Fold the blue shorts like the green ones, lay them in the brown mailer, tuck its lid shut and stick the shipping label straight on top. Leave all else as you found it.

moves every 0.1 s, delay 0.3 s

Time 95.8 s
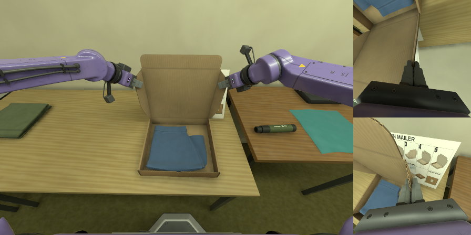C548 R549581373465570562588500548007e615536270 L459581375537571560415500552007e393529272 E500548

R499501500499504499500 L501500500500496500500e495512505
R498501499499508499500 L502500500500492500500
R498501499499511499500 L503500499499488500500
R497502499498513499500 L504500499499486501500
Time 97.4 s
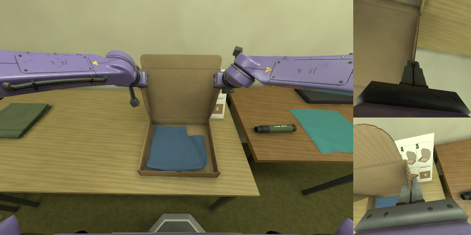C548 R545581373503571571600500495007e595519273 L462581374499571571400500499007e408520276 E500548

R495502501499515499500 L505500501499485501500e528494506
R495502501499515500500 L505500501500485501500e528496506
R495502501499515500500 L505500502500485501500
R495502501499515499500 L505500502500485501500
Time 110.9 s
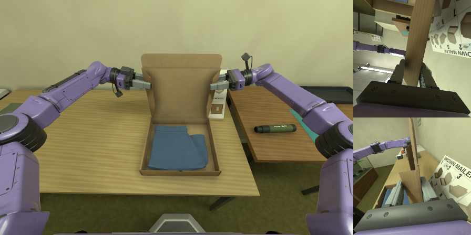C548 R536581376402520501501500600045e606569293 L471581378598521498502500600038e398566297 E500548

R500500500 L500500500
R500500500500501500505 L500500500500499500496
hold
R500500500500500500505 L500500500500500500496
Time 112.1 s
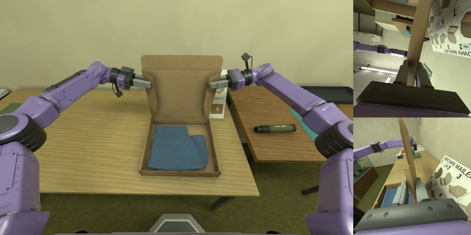C548 R536581376402521502502500600023e607569293 L471581378598521498502500600023e399566297 E500548

R500500500499500500540 L500500501500499500540
R500499500500500500540 L500500500500499500540
R500499500500500500531 L501500500500500500535
hold
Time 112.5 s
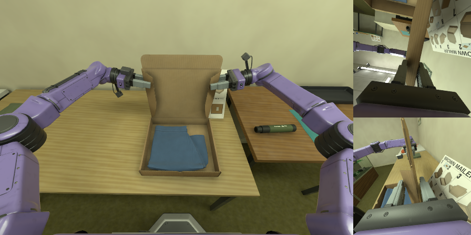C548 R537581376402521501501501600063e606569293 L471581378598521498502499600063e399566297 E500548

L500500500
hold
hold
hold
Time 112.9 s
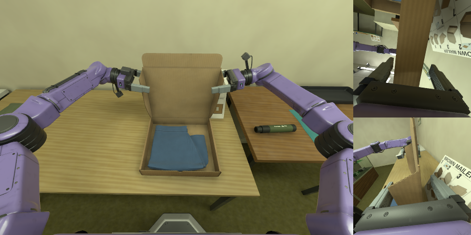C548 R537581376402521501501500600094e606569293 L471581378598521498502499600094e399566297 E500548

hold
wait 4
R505500500 L496500500
R510500500 L491499500
R518500500500501500500 L484499501
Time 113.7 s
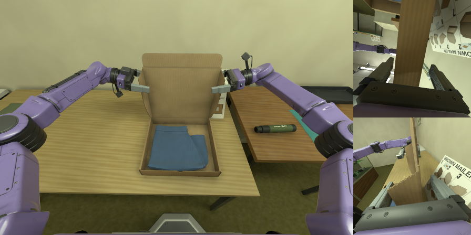C548 R537581376402521501501500600094e606569293 L471581378598521498502499600094e399566297 E500548

R523500500 L479499501
R527500501 L476500502499500500500
R527500501501500500500 L477500502
R522500501 L481500501
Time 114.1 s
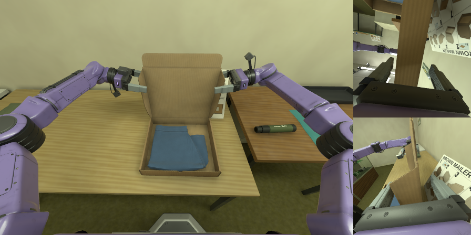C548 R542581376402521502502500600094e608569292 L466581378598521498502499600094e398566296 E500548

R517501500 L486499501
R509500500 L491499500
R504500499
hold
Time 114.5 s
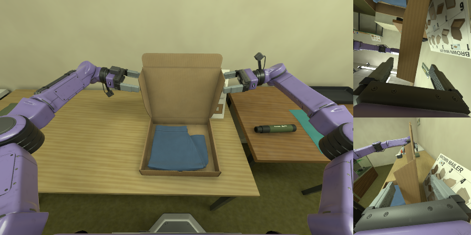C548 R551581377402521502502500600094e608569292 L459581379598521498502500600094e397567296 E500548

R500500500
hold
R500500500500500500460 L501500500500500500460
R500500500500500500460 L501500500500500500460
R500500500500500500467 L500500500500500500473
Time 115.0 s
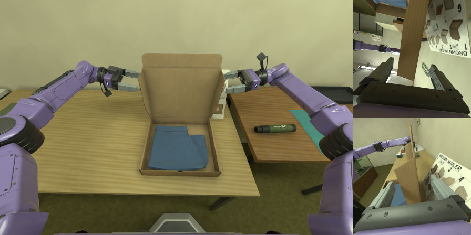C548 R552581377402521502502500600094e608569292 L458581379598521498502500600094e397567296 E500548

hold
hold
hold
R496499500 L504500500
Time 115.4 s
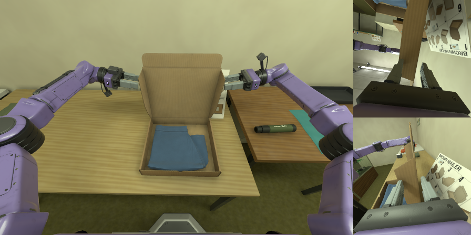C548 R552581377402521502502500600046e608569292 L458581379598521498502500600047e397567296 E500548

R492499500 L508500500
R487499501 L514500500
R484500501 L517500500
R480500501 L519500500
R479500501 L520500500
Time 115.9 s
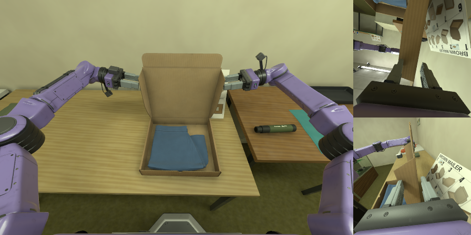C548 R549581377402521502502500600046e608569292 L460581379598521498502500600046e398567296 E500548

R479500501 L520500500
R480500501499500500500 L520500500
R483499500 L517499500
R487499500 L514500500
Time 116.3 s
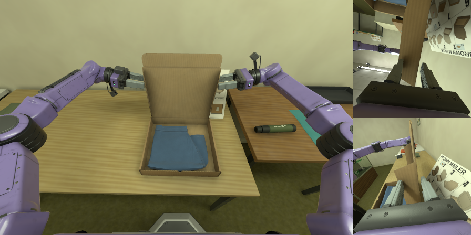C548 R543581377402521502502500600046e607569293 L466581379598521498502500600047e399566297 E500548

R492499500
hold
hold
L500500500501500500500
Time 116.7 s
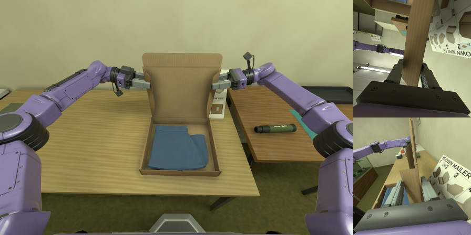C548 R538581378402521502502500600047e606569294 L472581379598521498502500600047e401566298 E500548

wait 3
R499500500500500500490 L500500500500500500490
R499500500500500500490 L500500500500500500490
R500500501501500500490 L500500501500499500490
R500500501501501500490 L500500501500499500490
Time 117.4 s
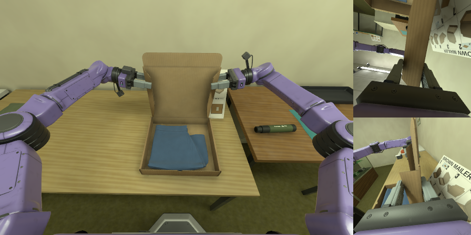C548 R537581378402521501502501600037e605569294 L472581379598521498502500600038e401566298 E500548

R500500500500501500490 L500500500500500500490
R500500500500500500490 L500500500500500500490
R500500500500500500494 L500500500500500500490
R500500500
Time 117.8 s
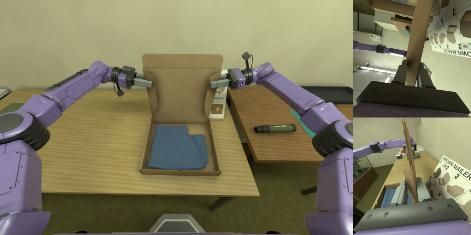C548 R537581378402521502502500600020e606569294 L472581379598521498502500600027e401566298 E500548

L500500500500499500497
hold
hold
hold
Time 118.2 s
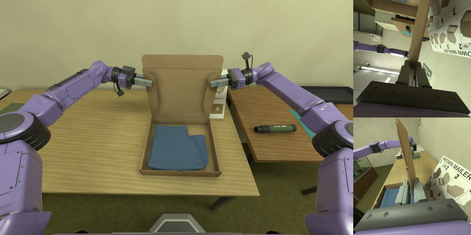C548 R537581378402521502502500600015e606569294 L472581379598521498502500600016e401566298 E500548

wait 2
R503500500500500500531 L497500500500500500531
R508501499 L493500499
R513501499 L488500499
R516500499 L485500499
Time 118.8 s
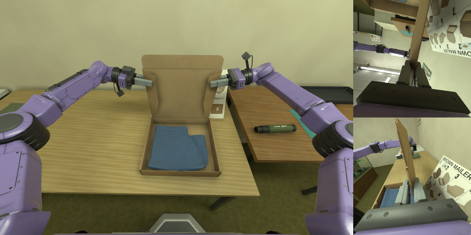C548 R538581378402521502502500600046e606570294 L472581379598521498502499600036e401566298 E500548

R519500499 L482500500
R521499499 L481500500
R520500499 L480500500
R519500499 L480500500
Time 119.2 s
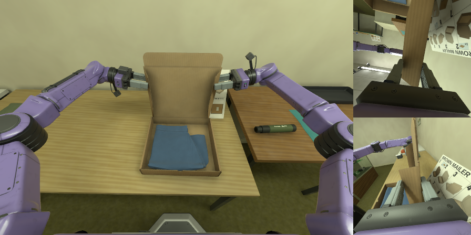C548 R543581377402521502502500600046e607570293 L467581379598521498502499600047e399566297 E500548

R518500500 L480500500
R518500500 L481500500
R516500500 L485499500
R512500499 L489499500
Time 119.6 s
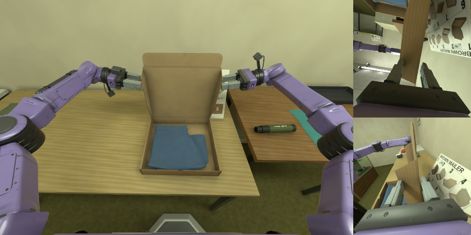C548 R550581377402521502502500600046e608570292 L459581379598521498502500600047e398567296 E500548

L494500500
L497500500
R500500500
hold
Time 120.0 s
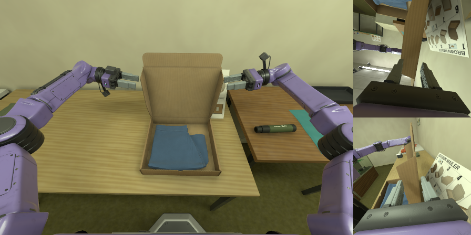C548 R555581377402521502502500600046e608570292 L455581379598521498502500600047e397567296 E500548

hold
R500498500 L500498500
R500492500e500492500 L500492500e500493500
R500483500e501483500 L500484500e501484500
R500475499e501476499 L500475499e500477500
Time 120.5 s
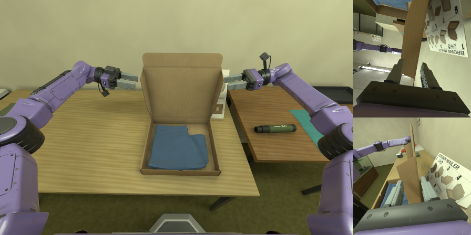C548 R555581377402521502502500600046e608570292 L454581379598521498502500600047e397567296 E500548

R500471499e500475499 L500471499e500475500
R500471499e500474500 L500471499e500474500
R500475500e500476500 L500476500e500476500
R500476500e500476500 L500477500e500476500
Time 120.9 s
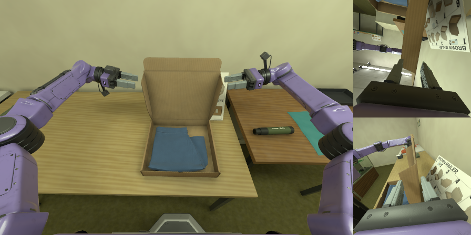C548 R555579377402521502502500600046e608570292 L454579379598521498502500600047e397568296 E500548

R500477500e500477500 L500477500e500477500
R500479500e500479500 L500478500e500479500
R500479500e500479500 L500479500e500479500
R500480500e501478500 L500480500e500478500
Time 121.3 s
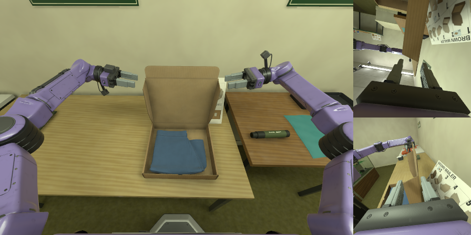C548 R555579377402521502502500600046e608568292 L454579379598521498502500600047e397566296 E500548

R500485500e501480500 L500485500e500481500
hold
hold
R500500500
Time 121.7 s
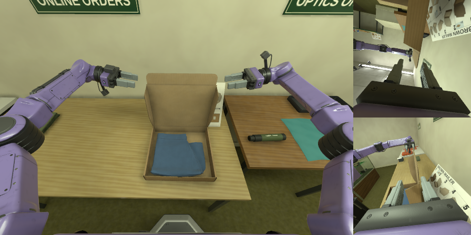C548 R555581377402521502502500600046e608570292 L455581379598521498502500600047e397568296 E500548

hold
hold
hold
R505501496500500497474 L502493500500500503494
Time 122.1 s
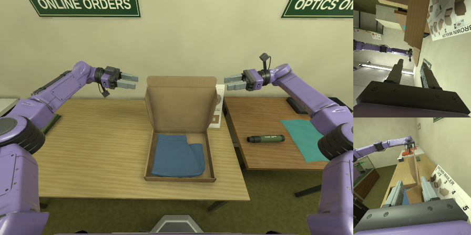C548 R555581377402521502502500600046e608570292 L455581379598521498502500600047e397568296 E500548

R510503493500499494500 L504485502500500507500
R517506486500497489500 L508475503500500512500
R522509481500495486500 L512470503500500516500
R523512477500494483500 L515471504500500517500
R521514475500494483500 L517477504500500517500
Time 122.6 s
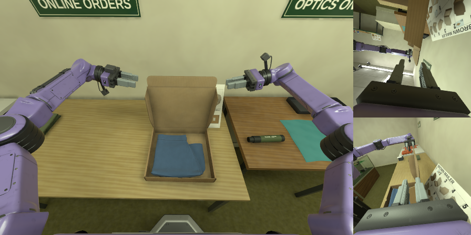C548 R558582374404527501500500600020e610568290 L456577379596528498502500600041e399564297 E500548

R517516473501493483500 L519487504500500515500
R515518472501492483500 L521494503500500513500
R512520470502491483500 L524498503500500512500
R512522469502491483500 L526499502501500511500
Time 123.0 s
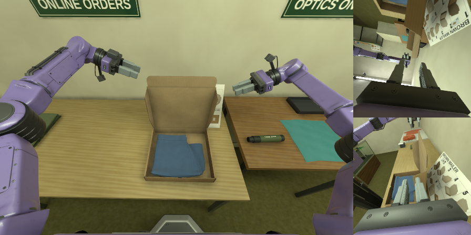C548 R566587366412547494493500600020e614564285 L462568381588548498502500600041e407554300 E500548

R511524468502490484500 L528500502501499510500
R511524468503490485500 L529500502501499510500
R509525467503490485500 L529500502500500509500
R508525468504490484500 L529500501500500508500
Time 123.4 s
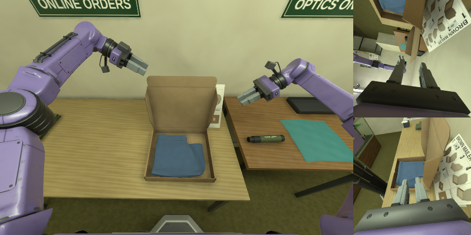C548 R570594356423563488484500599020e620562278 L470568382581559498502500600041e415550301 E500548

R506525469504491484500 L527501501500500507500
R504525470505492484500 L524501500501500506500
R502523470505492484500 L522502500500500506500
R502523471506492484500 L521503500500500505500
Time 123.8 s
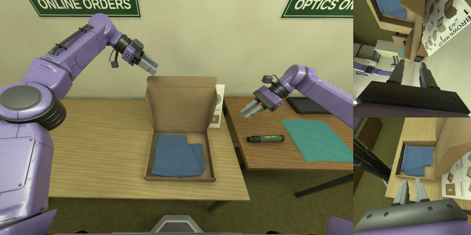C548 R573605343441579482470500595020e624562271 L482568382573568498502501600041e424547303 E500548

R501522473506493484500 L520504500500500505500
R501522474506493484500 L519505501500500504500
R500521474506493484500 L518506500501500504500
R499520475507493485500 L517507500501500503500
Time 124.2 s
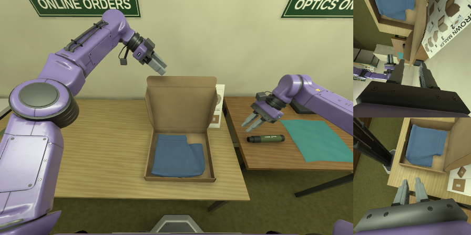C548 R574614332460590484461500592020e628563263 L490569383568573498502501600041e433547304 E500548

R498517480506495487500 L513506500500499503500
R497512485505496491500 L509505500
R498506492503498495500 L505503500500500501500
hold
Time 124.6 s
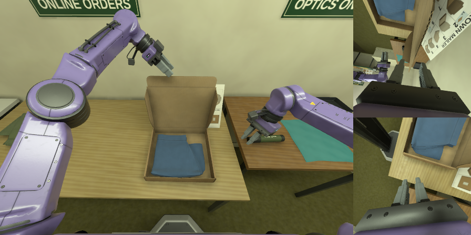C548 R574622323480597489454500589020e630565258 L496571383565576498502500600041e438548305 E500548

hold
R500500500
hold
hold
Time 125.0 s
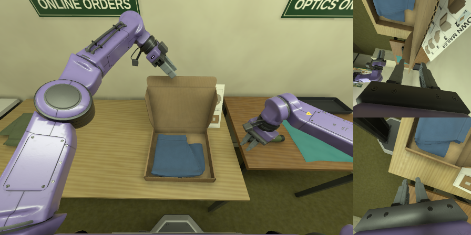C548 R574623321484598492452500588020e631565257 L497572383564577498502500600041e440548305 E500548

L500503500
L500508500
L500513500
L500517501
L500519501
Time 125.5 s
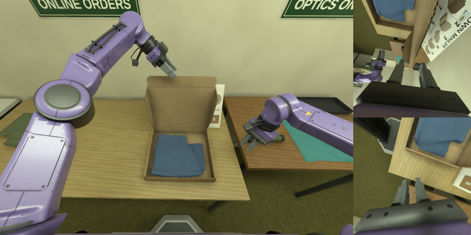C548 R574623321484598492452500588020e631565257 L497573383564577498502500600041e439548305 E500548

L500520500
L499516500
L500512500
L500506500
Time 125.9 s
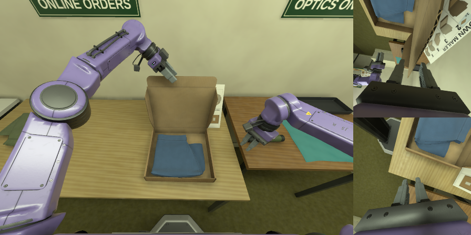C548 R574623321484598492452500588020e631565257 L498580383564577498502500600041e436549305 E500548

hold
L500500500
hold
hold
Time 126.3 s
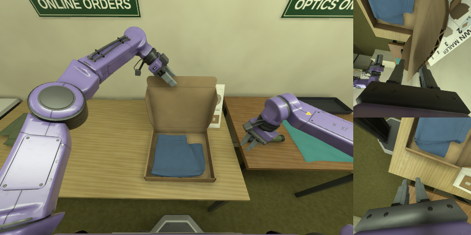C548 R574623321484598492452500588020e631565257 L497583383564577498502500600041e434550305 E500548

L500500500500500499469
hold
hold
hold
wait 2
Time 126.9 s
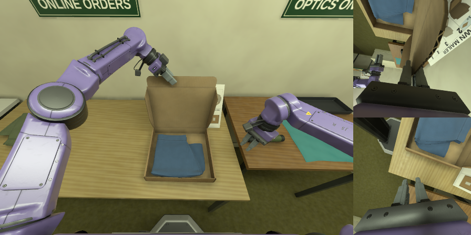C548 R574623321484598492452500588020e631565257 L498583383565576498502500600009e434550305 E500548

hold
hold
L500500500500500500497
hold
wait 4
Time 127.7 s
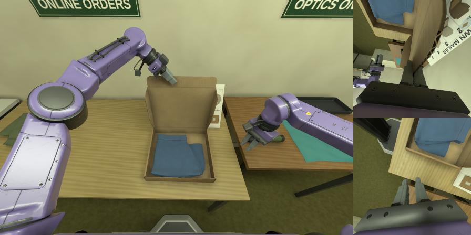C548 R574623321484598492452500588020e631565257 L498583383565576498502500600007e434550305 E500548

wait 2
L500500499504500500500
L499500498507500500500
L499500497512500500500
L499500496514500501500e469485487
L499500496517500501500
L499501496517500500500
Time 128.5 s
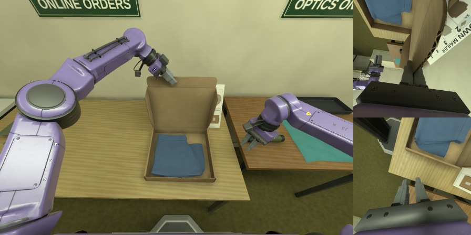C548 R574623321484598492452500588020e631565257 L498583382565576506502491600007e428546303 E500548

L499501496518500500500
L499501496518500500500
L499502496518500500500
L499502497518500500500
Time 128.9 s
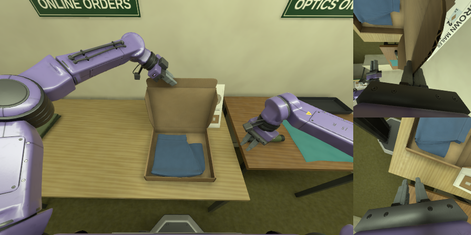C548 R574623321484598492452500588020e631565257 L497583381565573522501470595008e418541299 E500548

L499503497518500500500
L499503497518500500500
L500504497518500500500
L500504498518500500500
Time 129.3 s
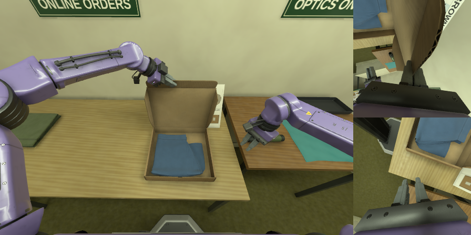C548 R574623321484598492452500588020e631565257 L497584379565566537501450587008e410538294 E500548

L500505498518500500500
L500505498517500500500
L500505498517500500500
L500506498517500500500
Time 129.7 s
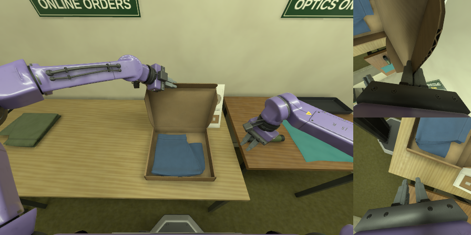C548 R574623321484598492452500588020e631565257 L497584378565558549501434575008e407535290 E500548

L500506499518501500500
L500506499518500500500
L500506500517500500500
L500507500517500500500
